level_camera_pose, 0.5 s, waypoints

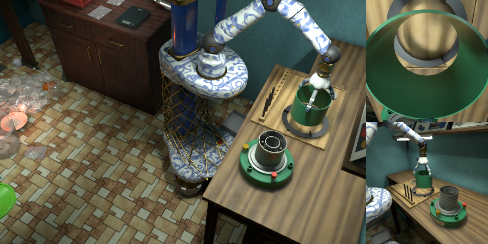R 601 1136 1104, 1 100 0, 49 0 -87, 142, tips 0 -86 143, 74 42 144, -73 42 145. Base. Camera 1340, 0 76 65, 100 0 0
R650784526501600500549500413142t500500500i500500500m500500500 B500500500

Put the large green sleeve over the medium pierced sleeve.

R630763504500600500549500413140t500517506i475487507m524485508
